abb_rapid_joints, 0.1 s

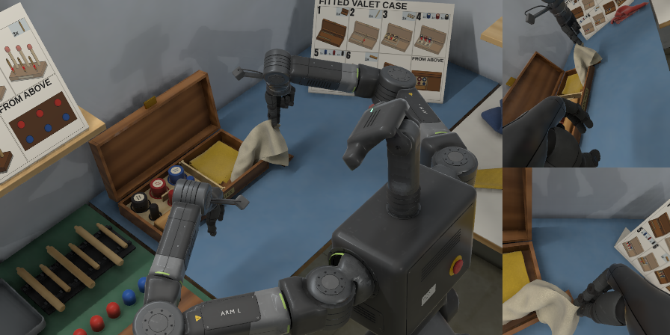R joints 94 35 -75 78 63 -104 89, 595 -241 155, -16 20 -97, 60 -76 -26, 0, tips 14 41 126, 26 47 125, 7 51 127, -10 43 56, -22 41 51. L joints 100 60 -81 120 95 -64 6, 429 156 182, 0 1 -100, -57 82 1, 33, tips 15 -23 124, 24 -71 125, 7 -70 125, -10 -40 66, -21 -39 59. Torso joints 230. Base. Camera -484 926 1496, 51 -51 -69, -73 -68 -5
T_ROB_R: MoveAbsJ [94.1,35.0,-75.0,78.2,62.9,-103.9,89.0], vmax, fine, tool0;
T_ROB_R: g_MoveTo 0.0;
T_ROB_R: Set_thumb [14.3,41.3,125.8];
T_ROB_R: Set_index [26.0,46.9,124.6];
T_ROB_R: Set_middle [7.2,51.1,127.3];
T_ROB_R: Set_ring [-10.0,43.3,55.9];
T_ROB_R: Set_little [-21.7,41.4,51.1];
T_ROB_L: MoveAbsJ [100.5,60.5,-81.1,120.1,94.7,-63.6,6.0], vmax, fine, tool0;
T_ROB_L: g_MoveTo 32.5;
T_ROB_L: Set_thumb [15.2,-23.0,124.4];
T_ROB_L: Set_index [23.9,-70.6,125.2];
T_ROB_L: Set_middle [6.7,-70.4,125.2];
T_ROB_L: Set_ring [-10.0,-40.3,66.2];
T_ROB_L: Set_little [-21.1,-39.3,59.3];
Set_torso [229.8];
Set_base [0.0,0.0,0.0];

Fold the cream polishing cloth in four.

T_ROB_R: MoveAbsJ [96.9,31.3,-74.2,74.3,63.3,-106.4,88.1], vmax, fine, tool0;
T_ROB_R: g_MoveTo 0.1;
T_ROB_R: Set_thumb [18.5,75.5,110.0];
T_ROB_R: Set_index [18.5,33.8,118.6];
T_ROB_R: Set_middle [4.0,33.2,116.9];
T_ROB_R: Set_ring [-10.1,43.6,55.6];
T_ROB_R: Set_little [-21.1,40.6,51.8];
T_ROB_L: g_MoveTo 32.4;
T_ROB_L: Set_thumb [15.4,-23.0,124.4];
T_ROB_L: Set_index [23.7,-71.4,124.9];
T_ROB_L: Set_middle [6.4,-70.8,125.1];
T_ROB_L: Set_ring [-10.0,-40.1,66.3];
T_ROB_L: Set_little [-20.7,-39.3,59.5];
Set_base [-0.1,0.0,0.0];
